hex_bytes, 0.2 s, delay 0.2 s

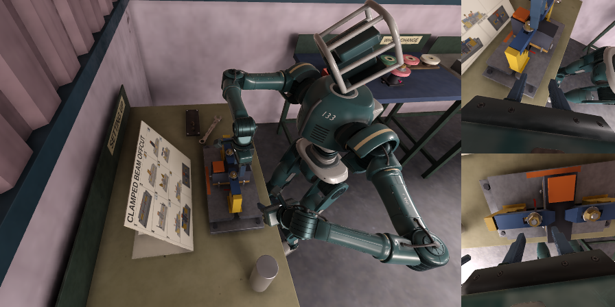R 69 709 556, 0 100 0, -26 0 97, 53. L 163 712 401, -27 69 67, 93 0 37, 44. Base. Camera 896, 4 75 66, 100 -5 0

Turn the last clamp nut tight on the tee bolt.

6358507A57F37FC80073980080080080080080098F800800800
